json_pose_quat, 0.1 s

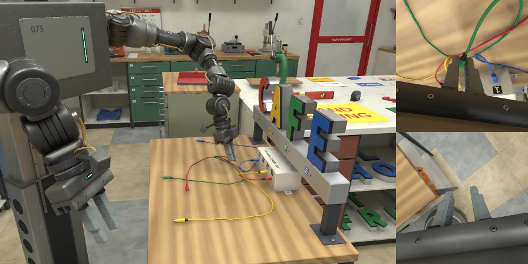R 558 -258 253, 39 10 -91, 26 -97 0, 28. L 460 450 75, 33 1 -94, -3 100 0, 11. Base. Camera 950 -560 637, -50 78 -38, 84 54 0
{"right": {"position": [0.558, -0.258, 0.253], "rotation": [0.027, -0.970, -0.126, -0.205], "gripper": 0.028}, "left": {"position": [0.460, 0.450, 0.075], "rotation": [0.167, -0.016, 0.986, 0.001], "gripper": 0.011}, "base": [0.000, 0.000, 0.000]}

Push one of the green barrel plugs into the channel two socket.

{"left": {"position": [0.492, 0.465, 0.075], "rotation": [0.164, -0.193, 0.967, 0.031], "gripper": 0.000}}
